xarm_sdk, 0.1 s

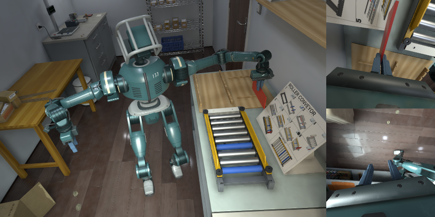R 374 -426 211, 0 0 -100, -100 -7 0, 42. L 236 661 194, 0 3 -100, -24 -97 -3, 4. Base. Camera 1225 -71 972, -79 10 -61, 22 97 -12
right.set_servo_cartesian([373.6, -426.3, 210.5, 179.9, -0.1, -85.9])
right.set_gripper_position(324)
left.set_servo_cartesian([235.6, 660.7, 193.9, -178.2, 0.6, -13.7])
left.set_gripper_position(33)
base.move(0.0, 0.0, 0.0)

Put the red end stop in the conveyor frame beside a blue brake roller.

right.set_servo_cartesian([373.1, -426.2, 210.8, 179.9, -0.1, -85.9])
left.set_servo_cartesian([235.0, 660.9, 194.2, -178.2, 0.6, -13.7])
left.set_gripper_position(0)
base.move(47.8, -11.8, 0.0)
